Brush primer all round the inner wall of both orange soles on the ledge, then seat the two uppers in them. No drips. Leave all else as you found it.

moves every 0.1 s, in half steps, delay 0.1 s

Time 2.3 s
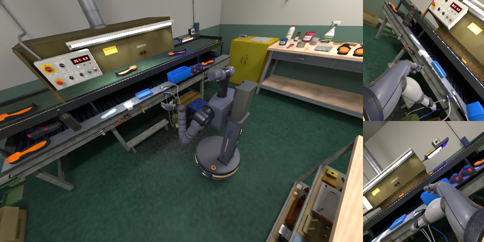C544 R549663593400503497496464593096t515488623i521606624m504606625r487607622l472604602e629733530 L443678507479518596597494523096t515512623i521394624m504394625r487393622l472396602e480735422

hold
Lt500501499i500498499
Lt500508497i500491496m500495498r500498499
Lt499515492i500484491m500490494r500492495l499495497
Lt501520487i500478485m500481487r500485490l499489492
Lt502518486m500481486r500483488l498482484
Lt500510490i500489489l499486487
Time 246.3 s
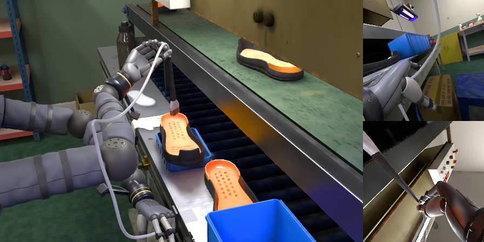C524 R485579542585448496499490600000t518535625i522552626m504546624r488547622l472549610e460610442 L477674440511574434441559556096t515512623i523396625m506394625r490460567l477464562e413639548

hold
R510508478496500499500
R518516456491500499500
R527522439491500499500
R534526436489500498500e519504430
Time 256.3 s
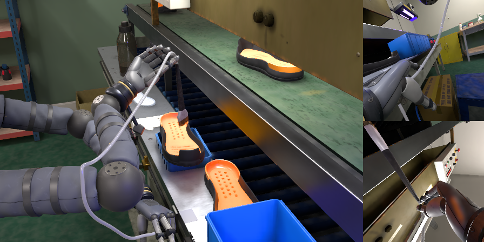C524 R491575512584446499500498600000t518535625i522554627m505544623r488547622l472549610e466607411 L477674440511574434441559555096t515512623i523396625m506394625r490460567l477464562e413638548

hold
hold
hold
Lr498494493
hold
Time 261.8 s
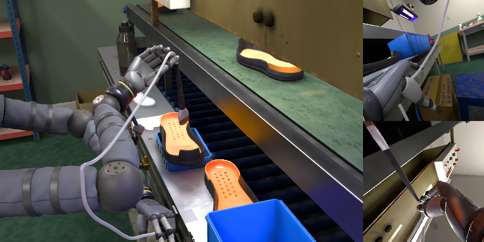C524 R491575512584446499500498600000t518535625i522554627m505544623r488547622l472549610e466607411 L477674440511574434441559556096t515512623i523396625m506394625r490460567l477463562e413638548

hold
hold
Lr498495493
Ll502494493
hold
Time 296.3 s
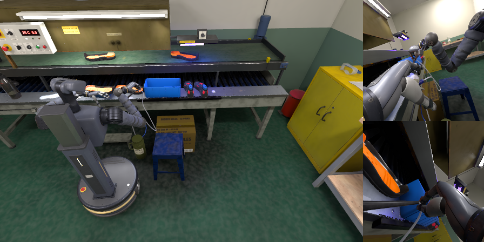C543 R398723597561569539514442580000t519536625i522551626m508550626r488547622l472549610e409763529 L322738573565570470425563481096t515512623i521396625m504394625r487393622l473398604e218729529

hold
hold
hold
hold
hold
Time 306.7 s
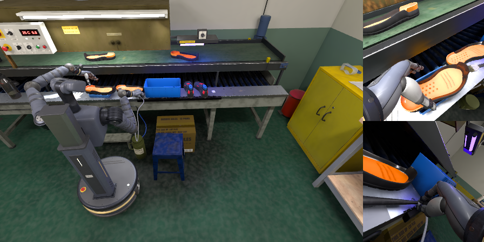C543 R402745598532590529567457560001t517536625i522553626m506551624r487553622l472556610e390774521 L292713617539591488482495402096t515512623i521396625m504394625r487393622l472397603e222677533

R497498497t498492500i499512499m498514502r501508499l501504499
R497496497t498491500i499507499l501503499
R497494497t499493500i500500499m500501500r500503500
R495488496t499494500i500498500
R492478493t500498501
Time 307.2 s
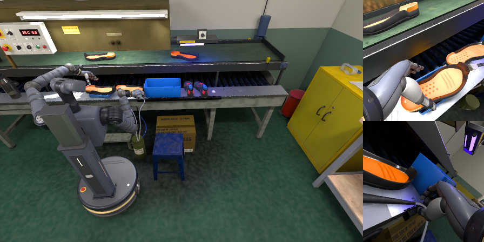C543 R401744597531590529567457561022t514528624i521565625m504565625r488564622l472566610e389773522 L292713617539591488482495402096t515512623i521396625m504394625r487393622l472397603e222677533

R487464487t500502501m500499500
R482454483500498500500
R480448478503492497500t501503500e500482530
R477444473506486494500e507484523
R481454476507482492500
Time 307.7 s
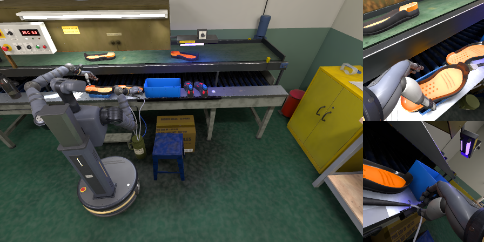C543 R397732593532589532564455562020t515529625i521564625m504564625r487564622l472567610e388769529 L292714617539591488482495402096t515512623i521396625m504394625r487393622l472397603e222677533

R485468482507482492500
R491484489
hold
hold
hold
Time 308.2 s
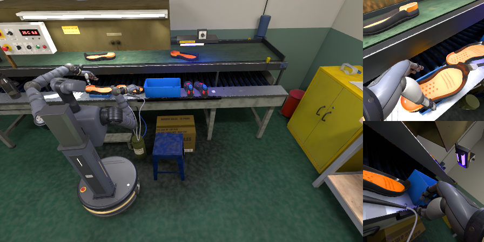C543 R394726589532586539555450566019t515529625i521564625m504564625r487564622l472567610e389769530 L292713617539591488481495402096t515512623i521396625m504394625r487393622l472397603e222677533

hold
hold
R499500497
R499498497
hold
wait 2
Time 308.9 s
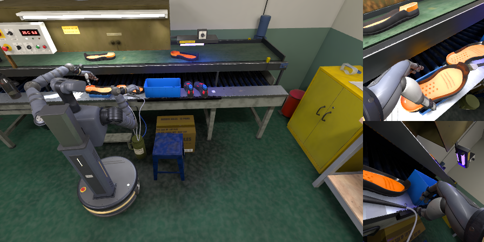C543 R394726589532587538556450566019t515529625i521564625m504564625r487564622l472567610e388769530 L292713617539591488481495402096t515512623i521396625m504394625r487393622l472397603e222677533

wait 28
Le499512504
Le495534509
L500500500e497552516
Le497556514
Le503554516
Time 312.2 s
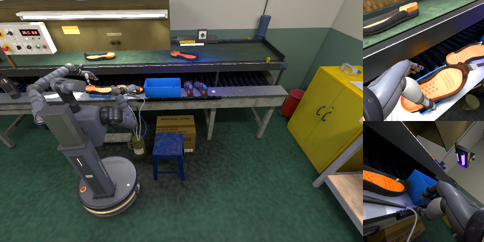C543 R394726589532587538556450566019t515529625i521564625m504564625r487564622l472567610e388769530 L292713617539591488482495402096t515512623i521396625m504394625r487393622l472397603e221686536

Le506554515
Le511552517
Le513552513
Le518552517
R500500500 Le523552514
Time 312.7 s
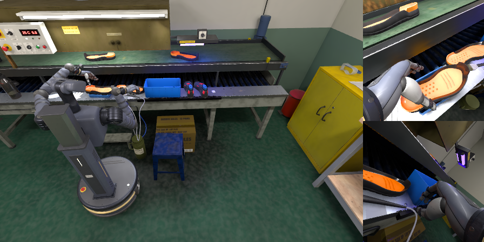C543 R394726589532587538556450566019t515529625i521564625m504564625r487564622l472567610e388769530 L292713617539591488482495402096t515512623i521396625m504394625r487393622l472397603e224701540

Le526550515
Le531552515
Le533548513
Le539544515
Le544542515
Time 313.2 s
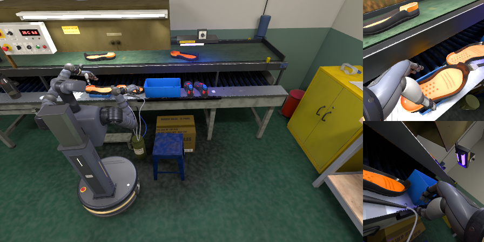C543 R394726589532587538556450566019t515529625i521564625m504564625r487564622l472567610e388769530 L292713617539591488482495402096t515512623i521396625m504394625r487393622l472397603e233714544

Le548540514
Le545534511
hold
hold
L500500500
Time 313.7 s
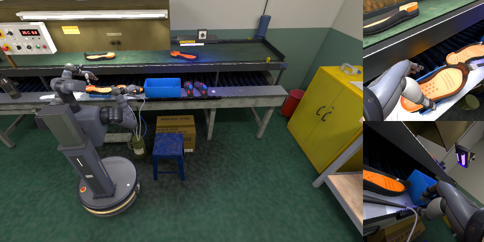C543 R394726589532587538556450566019t515529625i521564625m504564625r487564622l472567610e388769530 L292713617539591488482495402096t515512623i521396625m504394625r487393622l472397603e241721546

hold
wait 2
Lt500502499i500495498m500499499
Lt500509496i500488494m500493496r500497498l499498499
Lt500517491i500482490m500485491r500489493l499493496
Lt501521486i500478485m500483489r500485490l498485488
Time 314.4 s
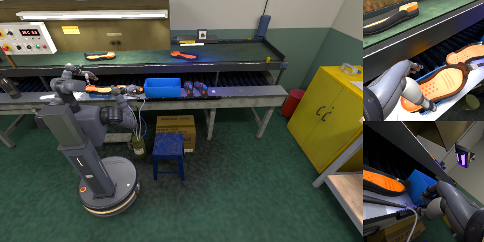C543 R394726589532587538556450566019t515529625i521564625m504564625r487564622l472567610e388769530 L292713617539591488482495402096t515517621i521391623m504390623r487391621l472396602e241721546

Lt498515488m500484487r500484488l498483485
Lt499508493i500489490m500489491l499487488
Lt500504496i500496495r500491493
Lt501502497m500497498r500494495l499496496
L501500498t501499500i500506504m500503502r500502502l500501501
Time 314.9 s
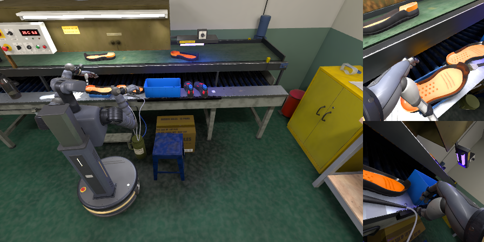C543 R394726589532587538556450566019t515529625i521564625m504564625r487564622l472567610e388769530 L292713617539591488482495402096t515535608i521370608m504370609r487372607l471380589e241721546

L503506499499500502500t500491508i500514510m500511509r500512510l501508507
L507514498501500503500t500488510i500513510m500512510r500512510l501510510
L511524498504500506500t500489508i500512508m500512509r500512508l501504503
L513530498506500506500t500492504i500504503m500505503l500504503
L515530499506500506500t500495502i500504502m500505503
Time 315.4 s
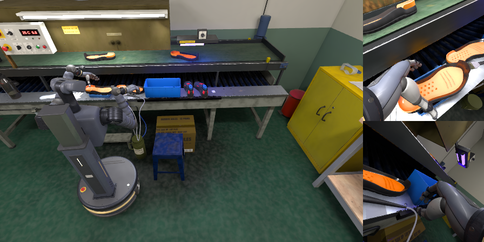C543 R394726589532587538556450566019t515529625i521564625m504564625r487564622l472567610e388769530 L293717617536593490482496402096t515524616i521385619m504383619r487384616l472387596e241723545

L516532497504500506500t500496502m500503502l500502502
L516532497504500506500t500502499i500502501m500502501
L515532499t500506497i500499500m500501501
L513532498501500503500t500500501i500500501
L511532498t500497501i500500499m500501500
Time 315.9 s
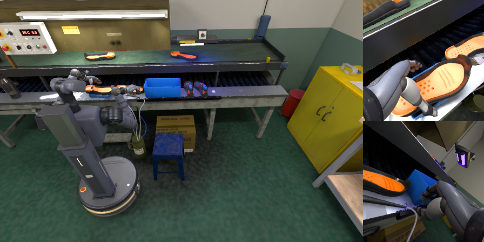C543 R394726589532587538556450566019t515529625i521564625m504564625r487564622l472567610e388769530 L297726616532594493482499402096t515524617i521387620m504386621r487386617l472389598e241729543

L511534498t500499500i500501500m500501500
L511534498t500498500i500501500
L510528497t500498501i500502502m500501501
L507520498t500493503i500505502m500502501
L504512499t500499501i500499500m500499500
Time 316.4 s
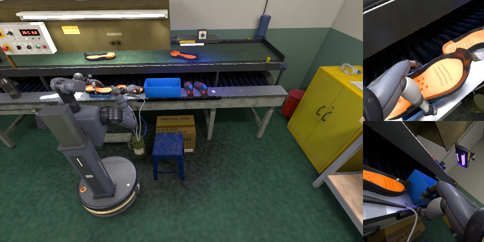C543 R394726589532587538556450566019t515529625i521564625m504564625r487564622l472567610e388769530 L300735616532595493482499402096t515518619i521390621m504388622r487386617l472389598e242735541

Li500498499
L500500500
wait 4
L498498499
hold
hold
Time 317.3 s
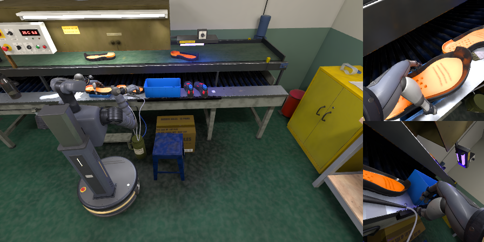C543 R394726589532587538556450566019t515529625i521564625m504564625r487564622l472567610e388769530 L300736616532595493482499402096t515519619i521388620m504387622r487386617l472389598e242735541

L499500497
hold
L500500500t500497502i500502502m500503502r500501501l500503502
Lt500495503i500505503m500505503r500504503l500505504
L500502500t500494503i500507504m500505503
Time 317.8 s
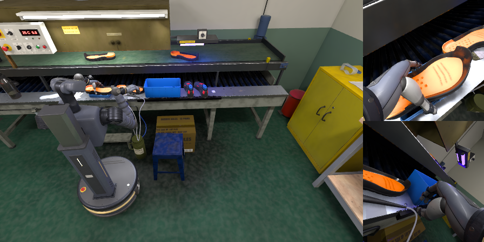C543 R394726589532587538556450566019t515529625i521564625m504564625r487564622l472567610e388769530 L300736616532595493482499402096t515517621i521389622m504389623r487387618l472392599e242735541

L500504500t500494502i500508503m500506502r500505503l500504503
L500504500t500498501i500502501m500506501r500506502l500505503
Lt500499500r500506501l500501500
Lm500506500r500505500
Lt500494502i500503501m500501500r500506500l500497498
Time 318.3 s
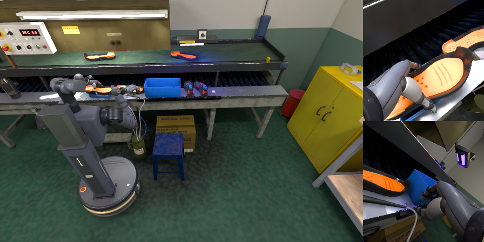C543 R394726589532587538556450566019t515529625i521564625m504564625r487564622l472567610e388769530 L300736616532595494482500402096t515517621i521392623m504396625r487396622l472397602e242736541

Lt500486505i500507503m500502501
L500504500t500478506i500511504m500504501
Lt500477505i499513504m500507501r500504501
L500506500500500500500t500479505
hold
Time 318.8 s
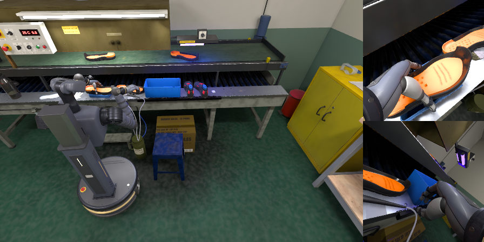C543 R394726589532586538556450566019t515529625i521564625m504564625r487564622l472567610e388769530 L300736615532595494482500402096t515513622i521393624m504396625r487399621l472394601e242736541

Lt501482505i499513504
Lr500503500
hold
Lt500489502i500512503m500505500r500503500
hold
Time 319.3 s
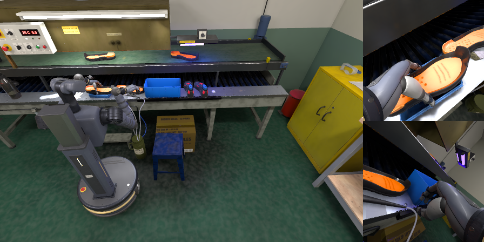C543 R394726589532587538556450566019t515529625i521564625m504564625r487564622l472567610e388769530 L300736616532595494482500402088t515502626i521396625m504400626r488403622l472394601e242736541

L501504498t500489502i500514503m500508500r500504500
Lt500488502i499514502m500509500r500502500
Lm500509500r500502500
Lr500502500
Lt501488501m500507500r500502500
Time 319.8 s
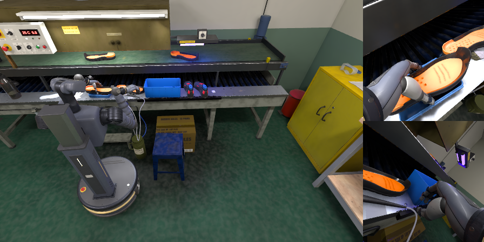C543 R394726589532587538556450566019t515529625i521564625m504564625r487564622l472567610e388769530 L300736616532595494482500402082t514500626i521402626m504404626r488406622l472394601e242736541

Lr500502500
L500496500
L500486500t501490500i500510501m500506500r500502500
L501474498
L501462496
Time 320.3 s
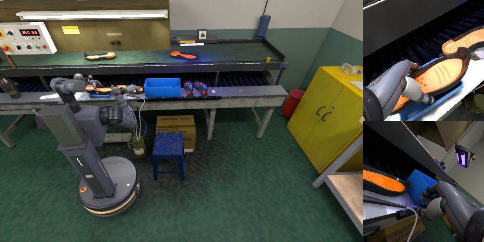C543 R394726589532587538556450566019t515529625i521564625m504564625r487564622l472567610e388769530 L300735616532595493482499402076t515498626i521406626m504407626r488408622l472394601e242736541

L501454490t501488500i500509500m500505500r500502500
L500450481t501488500
L501448471t501488500m500505500r500502500
L502450463t501487500i500509501m500506500r500502500
L501454466t501487500r500502500
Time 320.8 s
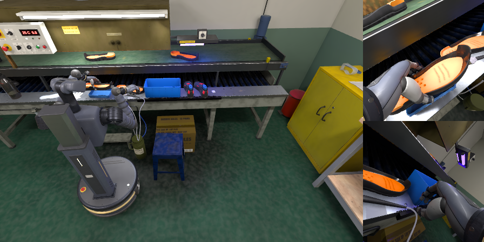C543 R394726589532587538556450566019t515529625i521564625m504564625r487564622l472567610e388769530 L301721609532595494482500402072t515496625i521408626m504410626r488411622l472394601e242729543

L499464472i500510500r500502500
L499478483
Lt501487500r500502500
Lt501486499i500509500m499505499r500502500
hold
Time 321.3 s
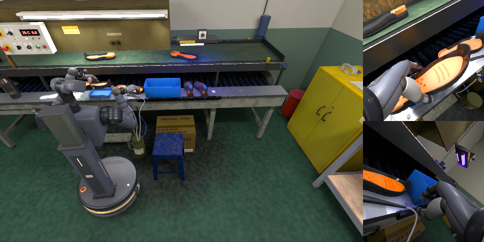C543 R394726589532587538556450566019t515529625i521564625m504564625r487564622l472567610e388769530 L301716606532595494482500402069t515495625i521410626m504412626r488413622l472394601e241727544

Lt501486499i500510500m500506499r500502500
Lt501485499i500511500m500506500r500502500
Lt501484499i500511500m500507500r500502500
B498500496
Lt501483499i500512500r500503500 B493500488
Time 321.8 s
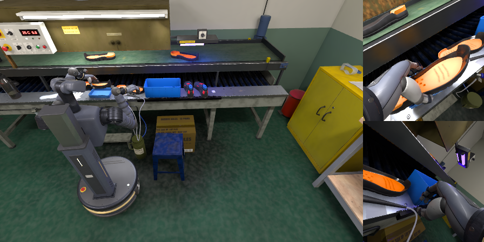C543 R394726589532587538556450566019t515529625i521564625m504564625r487564622l472567610e388769530 L301716606532595494482499402066t515493625i521411626m504414626r488415622l472394601e241727544

B487500477
L503496497m500507499 B481500466
R504498495 L505496497 B475501455
B470501445
B466502438
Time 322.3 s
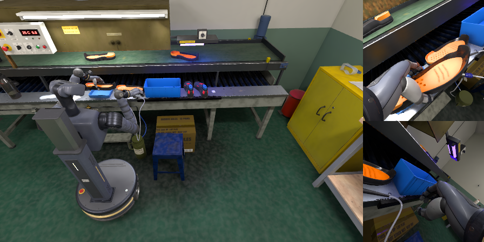C543 R408726571536587534562450560019t515529625i521564625m504564625r487564622l472567610e395769516 L318717598531595490471499404064t515493625i521413626m504415626r488417622l472394601e250727543

B462503432
B459503427
R501498496 L501496496t501482498i500511499r500502500 B456504424
L501496498500502500500 B454504421
B453504420
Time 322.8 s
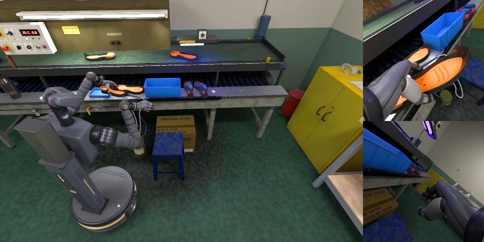C543 R437726518545587522577450539019t515529625i521564625m504564625r487564622l472567610e408769465 L358716570527595481444499417063t515492624i521414625m504415626r488417622l472394601e279727537

B453504420
B454504420
B455504424
B457504428
B460504434
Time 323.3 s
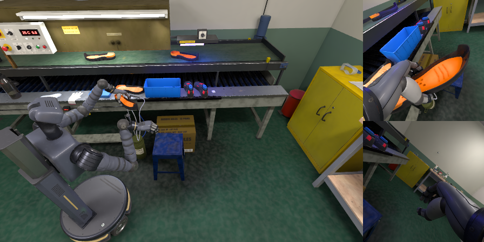C543 R448726463549587510585450517019t515529625i521564625m504564625r487564622l472567610e407769425 L387716534520595475424499436062t515492624i521414625m504416626r488417622l472394601e299727525

B463503440
R499500502 L497500501 B467503448
R499500504 B472502455
B477502463
L499500504 B482502472
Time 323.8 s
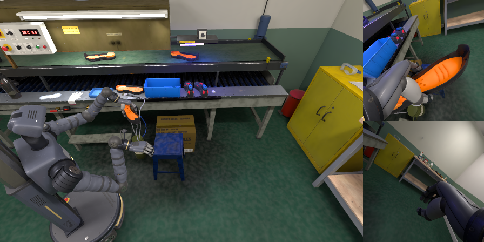C543 R446726418550587499587450498019t515529625i521564625m504564625r487564622l472567610e397769388 L401716501515595471412499453062t515492624i521414625m504416626r488417622l472394601e315727511

R499500502 L499498504 B488501481
R499500502 L499498504500498500500 B494501491
R499500504 B500501493
B505501485
R502500501 B509501472
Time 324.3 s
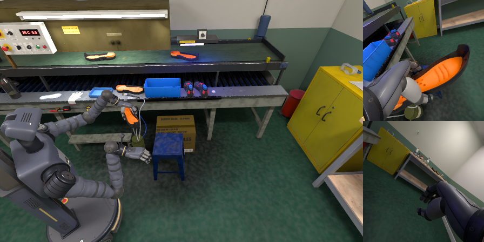C543 R444726408550586496586450493019t515529625i521564625m504564625r487564622l472567610e393769378 L404716494513595470410500457062t515492624i521414625m504416626r488417622l472394601e319727506

B513501458
R501500496 L503498497 B516500447
B520500437
R501502496 L501498496 B522500430
B524499423
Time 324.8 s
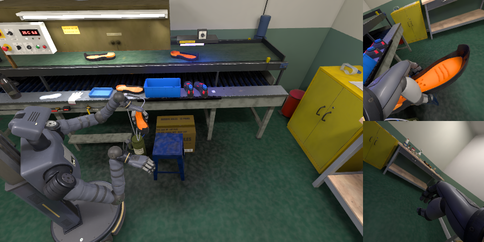C543 R452726390549586488584450480019t515529625i521564625m504564625r487564622l472567610e397769370 L426716480509595469404500472062t515492624i521414625m504416626r488417622l472394601e341727506

L501498498500502500500 B526499417
B527498415
B527498413
B526498416
B524498422
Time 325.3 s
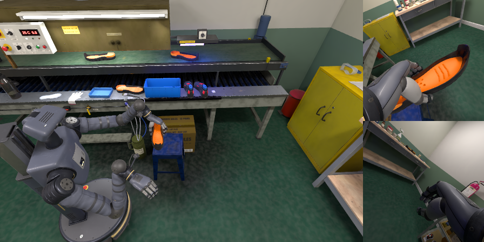C543 R459726350543587474574450455019t515529625i521564625m504564625r487564622l472567610e399769347 L462716444498595467400499504062t515492624i521414625m504416626r488417622l472394601e392727495

B522498429
B519498439
B516499450
R497498501 B513499463
R499498504 L497496503 B509499476
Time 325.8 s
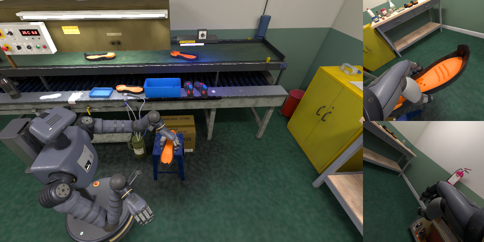C543 R456726324536587466563450441019t515529625i521564625m504564625r487564622l472567610e397769333 L478716415491595469403499525062t515492624i521414625m504416626r488417622l472394601e420727479

L498498506500498500500 B504499489
R499498502 B508499498
B521499502
L504500501 B537500502
B546499500
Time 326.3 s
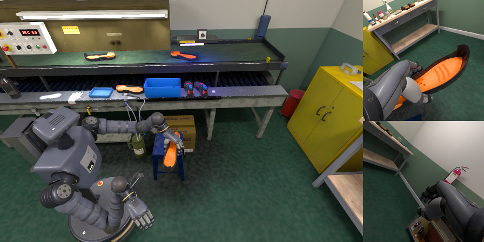C543 R460726322536586465561449439019t515529625i521564625m504564625r487564622l472567610e400769332 L484716413492595469403500526062t515492624i521414625m504416626r488417622l472394601e426727478

B546499498
B537499500
R494496500 B522499502
hold
hold
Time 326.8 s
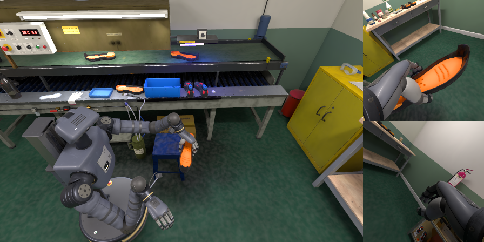C543 R481727322535587465562450439019t515529625i521564625m504564625r487564622l472567610e421769332 L505717414491595469403499526062t515492624i521414625m504416626r488417622l472394601e447727478

hold
hold
hold
hold
hold
